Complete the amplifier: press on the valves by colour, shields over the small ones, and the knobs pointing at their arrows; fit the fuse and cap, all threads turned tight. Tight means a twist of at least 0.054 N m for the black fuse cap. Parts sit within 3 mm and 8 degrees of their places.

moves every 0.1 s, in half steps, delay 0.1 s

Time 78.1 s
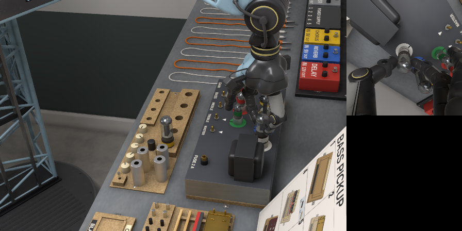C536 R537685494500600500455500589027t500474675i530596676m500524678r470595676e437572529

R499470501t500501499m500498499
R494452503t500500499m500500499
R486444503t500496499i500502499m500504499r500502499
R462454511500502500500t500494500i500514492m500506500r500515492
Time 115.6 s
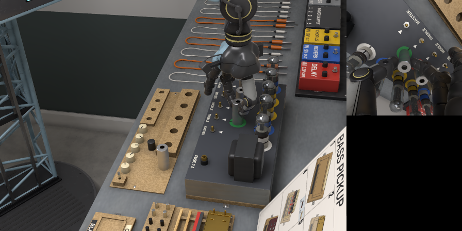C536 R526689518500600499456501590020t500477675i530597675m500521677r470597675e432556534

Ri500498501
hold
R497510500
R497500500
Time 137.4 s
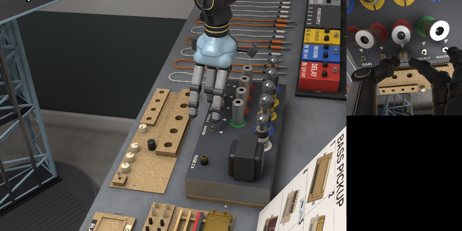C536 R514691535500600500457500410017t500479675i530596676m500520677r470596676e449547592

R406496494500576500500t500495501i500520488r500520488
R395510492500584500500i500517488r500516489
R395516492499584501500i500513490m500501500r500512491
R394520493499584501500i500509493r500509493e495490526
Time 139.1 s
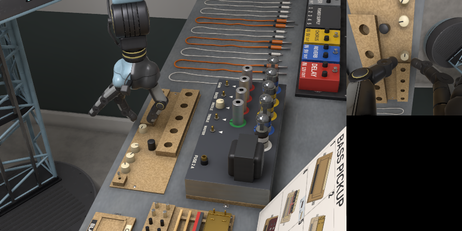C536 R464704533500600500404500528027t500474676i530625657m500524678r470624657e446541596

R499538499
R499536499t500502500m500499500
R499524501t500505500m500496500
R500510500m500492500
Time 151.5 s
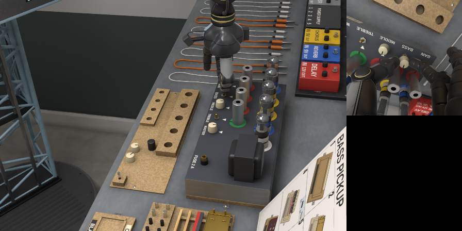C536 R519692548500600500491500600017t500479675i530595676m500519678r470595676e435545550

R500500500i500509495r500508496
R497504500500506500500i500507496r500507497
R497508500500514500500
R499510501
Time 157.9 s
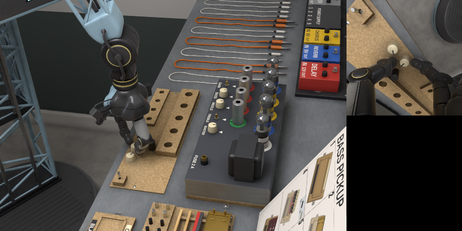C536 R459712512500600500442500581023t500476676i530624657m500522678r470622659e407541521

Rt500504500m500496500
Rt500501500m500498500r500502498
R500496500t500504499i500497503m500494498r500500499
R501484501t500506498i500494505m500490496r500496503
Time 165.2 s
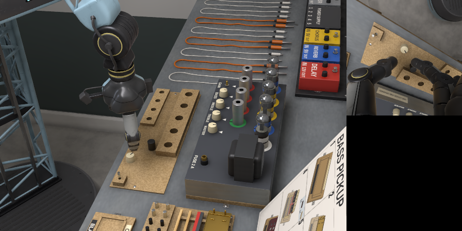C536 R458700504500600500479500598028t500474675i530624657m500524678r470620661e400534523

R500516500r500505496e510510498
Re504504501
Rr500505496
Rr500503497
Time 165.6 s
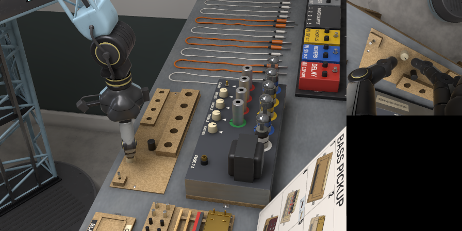C536 R457704503500600499480501598028t500474675i530625657m500524678r470623659e402536522

R500502500r500501499
R500512500
R500526500
R500534500
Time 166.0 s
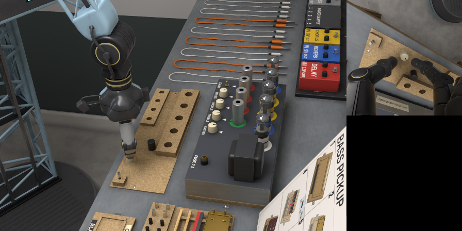C536 R457706503500600499480501598028t500474675i530625657m500524678r470625657e403538521

R499534501t500501500m500499500
R497522500t500504500m500495500
R497512500t500508500
R500504500t500504500m500495500
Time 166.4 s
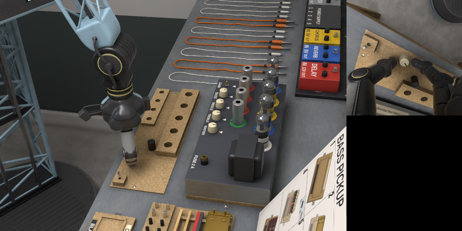C536 R457712503500600500480500598023t500476675i530625657m500522678r470625657e405541520

Rt500504500m500495500
Rt500501500m500498499
R500496500t500503499i500497503m500494498r500497502
R501484501t500506498i500493506m500490496r500493506
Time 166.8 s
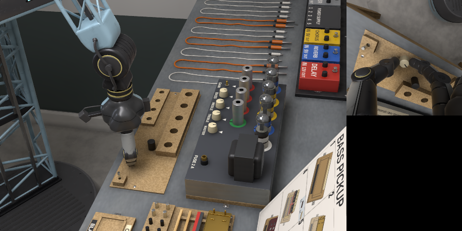C536 R457712503500600499480501598018t500479676i530625657m500520678r470625657e406541520

R504466504500502500500t500507497i500493506m500489496r500493506
R522446518500510500500t500508497i500492506m500489496r500492506
R539436534500518500500i500492506r500492506
R562442553501526501500i500492506r500492506
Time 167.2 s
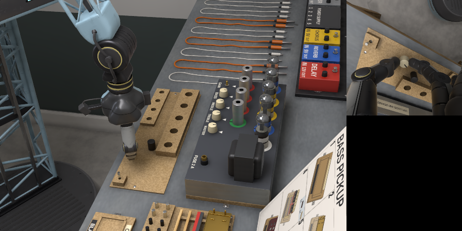C536 R458706504500600499483501599016t500479675i530617663m500519678r470617664e404537523

R574454564501532501500i500492505r500492505e541474561
R580466570500536500500i500492505r500492505
R581470571500538500500i500492505r500493504
R581472571500538500500i500492505r500492504
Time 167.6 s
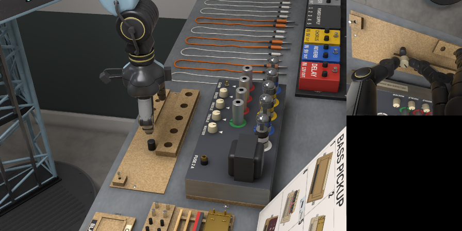C536 R472696517500600500504500600016t500480675i530607670m500519678r470607670e411531535

R583472570500536500500
R583472573500536500500r500494503
R583474573500536500500r500495502
R581474571500536500500
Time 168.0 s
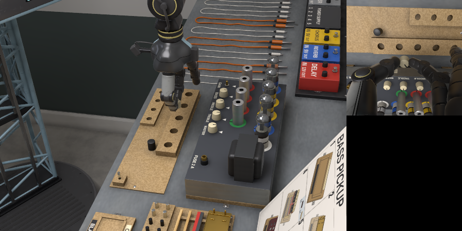C536 R489690531500600500531500595016t500480675i530600675m500519678r470599674e420530547

R580474570500536500500
R581474571500538500500
R583476573501538499500
R580488570499536499500
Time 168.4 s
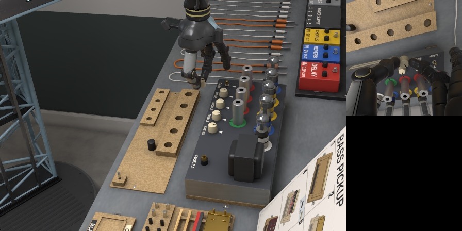C536 R508684548499600500558500582016t500480675i530599675m500519678r470595676e431532563

R572502563499532499500
R554526548500524500500
R532544527501514499500
R513544512501506499500
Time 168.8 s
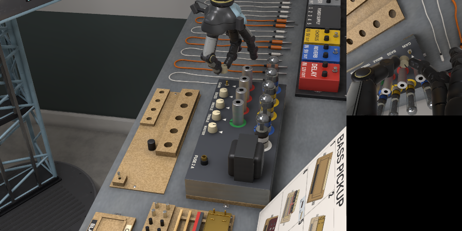C536 R521685559499600500573501569016t500480675i530599675m500519678r470595676e438537570

R503528503
R499514501
R499504499499500499500
hold
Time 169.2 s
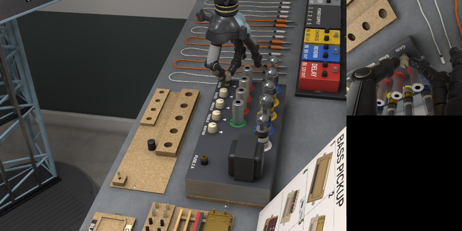C536 R522692561500600500574500567016t500480675i530599675m500519678r470595676e442541570

hold
hold
hold
R500502500500504500500
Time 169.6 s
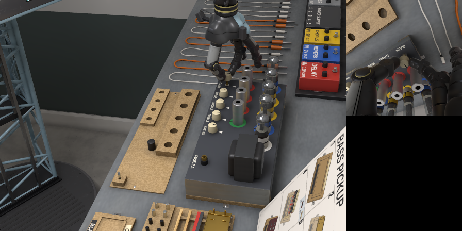C536 R522691560500600500575500567016t500480675i530599675m500519678r470595676e441541571

R499506501500510500500
R500510503500512500500
R500510503
R500508500
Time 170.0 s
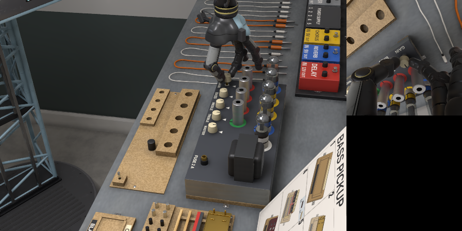C536 R523693561500600500579500562016t500480675i530599675m500519678r470595676e442542572

R499508499
R499508499
R500510500
R500510500
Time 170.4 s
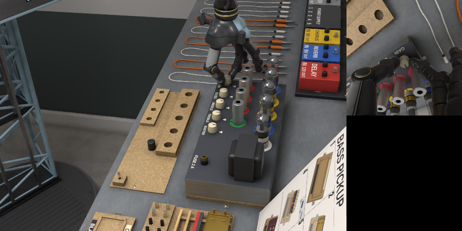C536 R522695561500600500579500562016t500480675i530599675m500519678r470595676e443543571

R499510499
R499506499
hold
hold
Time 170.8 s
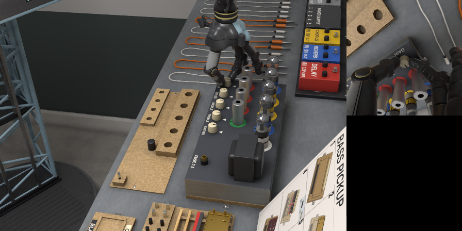C536 R522696561500600500579500562016t500480675i530599675m500519678r470595676e444544571

R500502500t500510497i500501499m500485495r500502499
R500504500t500518493i500503498m500473488r500505498
R500510500t500526487i500501499m500461478r500504499
R500518500t500526487i500498500m500461478r500501500
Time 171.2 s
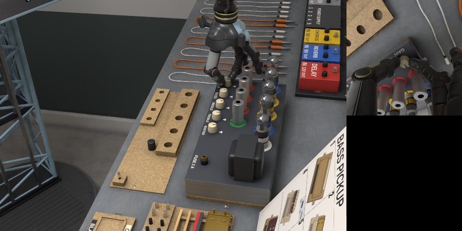C536 R522697561500600500579500562014t500481675i530601674m500518677r470599674e444544571

R501524499i500497501r500497501
R500528497i500496502m500461479
R500526497r500497501
R500524497
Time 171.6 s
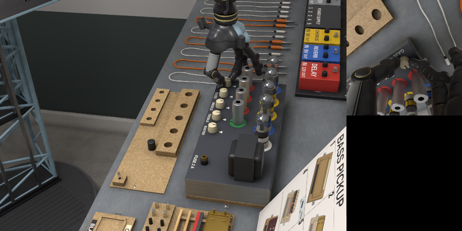C536 R522698561501600500579500562013t500481674i530597675m500517676r470596676e444545571

R500516497
R500506497
R500500497
R500494497
R500494497
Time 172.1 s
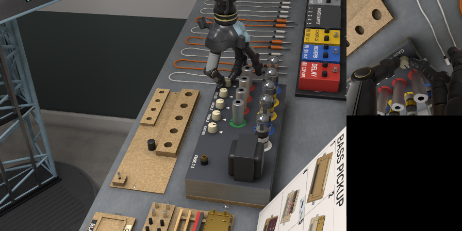C536 R522697561500600500579500562013t500481674i530596676m500517676r470595676e444545571

hold
hold
Rt500513495i500499500m500479491
R500498497t500500499i500501500m500499500
Rt500499500i500501500m500501500
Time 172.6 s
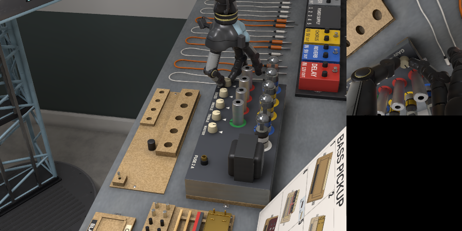C536 R522697561500600500579500562015t500480675i530595676m500518677r470595676e444544571

R500496497
R501484499t500500499i500499500
R499466499t500499500m500500499
R493438493t500498500e473462508
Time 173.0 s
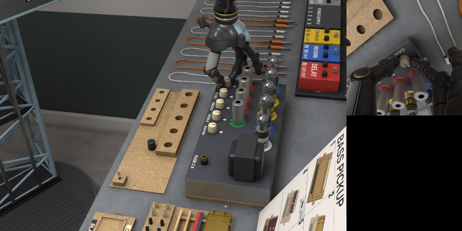C536 R523695560500600500579500562018t500479674i530596676m500520677r470595676e443543571

R483422484i500507496m500502500r500507497
R468426464t500497501i500516491m500503501r500518490
R450446445i500517490m500503501r500520488
R436474428t500497501i500516490r500517488
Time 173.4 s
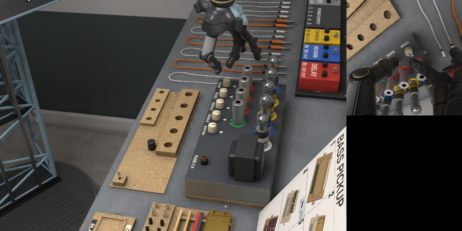C536 R519682557501600499578500562021t500477675i530602672m500521677r470603673e436535571

R427496423t500500501i500516488m500500501r500515489
R424510420t500503501m500496501
R426512419501498501500
R426514419t500506498i500501500m500490497r500499500
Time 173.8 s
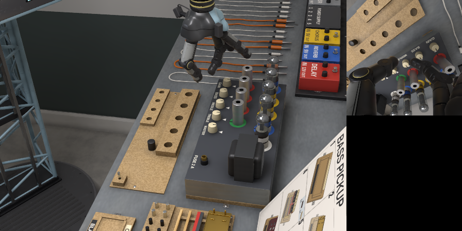C536 R505680542500600500578500562023t500476676i530622659m500522678r470624658e427529563

R426516419t500501500i500501499m500498500r500500499
R426516419t500501500r500503498
R426514419i500501499m500503501
R426514419r500504496
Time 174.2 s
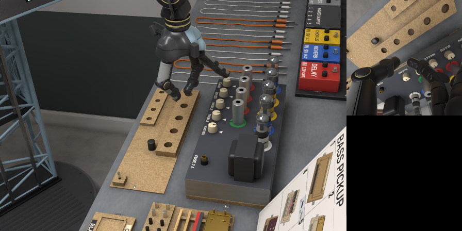C536 R490683525500600500578500563015t500479676i530622659m500517678r470621660e420527552

R426514419i500505496e469498460
R427514420i500503497e468500458
R427514420e465502456
R424516420500498500500
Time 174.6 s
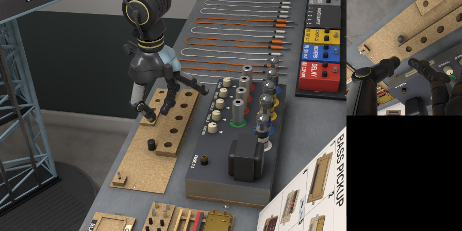C536 R475686509500600500578500563016t500479676i530624657m500518678r470625657e413527543

R426516419
R429522421
R433532425
R447546442
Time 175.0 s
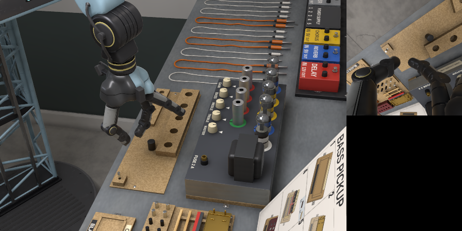C536 R460690492500600500577500564016t500479676i530625656m500518678r470625657e404528532

R466552463
R484544485
R494528495
R497512500
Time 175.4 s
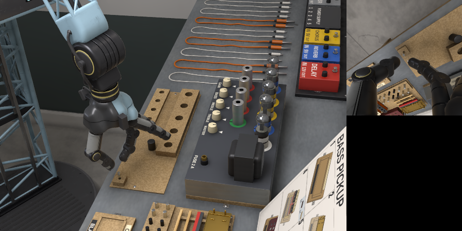C536 R452699484500600501577500563016t500479676i530625656m500518678r470625657e403534524

hold
R501500501
hold
R500502500
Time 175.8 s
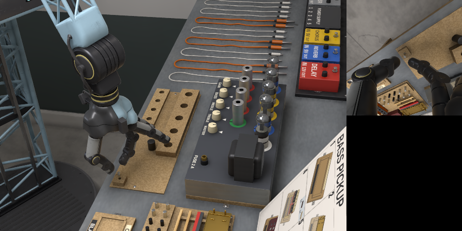C536 R452701484500600500577500563016t500479676i530625656m500518678r470625657e403535524

R500514500
R501526501
R501536501500498500500
R501536501t500501500m500498500
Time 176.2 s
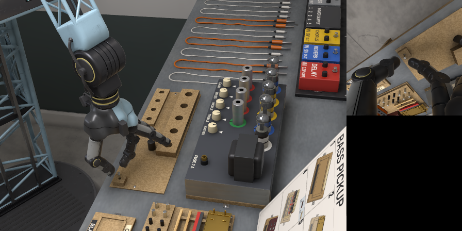C536 R452704484500600500577500564016t500479676i530625656m500518678r470625657e405539522

R499524501t500505500m500495500
R500510500
R500502500t500505500m500495500
Rt500505500m500495500
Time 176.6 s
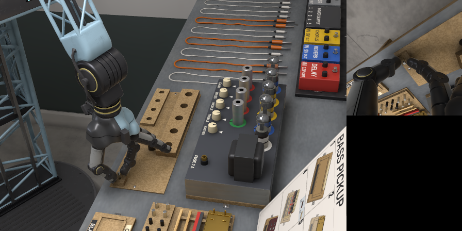C536 R452709484500600500577500564008t500483676i530625656m500514678r470625657e406541521

Rt500505500m500495500
R500498500t500501500m500499500
R500484500t500502498i500498502m500494497r500498502
R503466500t500505497i500493506m500490495r500494505
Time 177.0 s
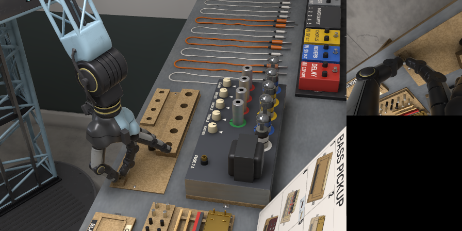C536 R452709484500600500577500564004t500486676i530625656m500512679r470625657e406541521

R511448500t500507497i500493506m500488495r500493506
R528440499500498500500i500492506r500492506
R558440497500496500500i500492506r500492506
R585446495500494500500i500492506r500492506
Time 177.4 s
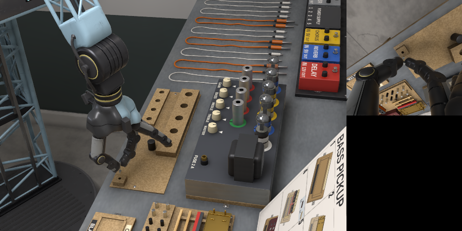C536 R456698484500600500576500565001t500486675i530617663m500511678r470617663e404534525

R602454494500492500500i500492505r500492505
R605460494500492500500i500492505r500492505
R607460494500492500500i500492505r500492505
R606462493500492500500i500492505r500492505e546526516
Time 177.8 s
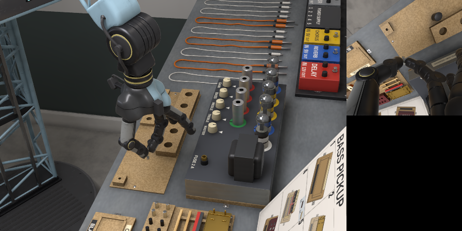C536 R476688482500600500573500569001t500486675i530607670m500511678r470607670e411537528

R606466496500492500500i500492505r500492504e548532513
R602474494500492500500i500494503r500493504
R580492494500494500500
R556512496499496499500r500496502
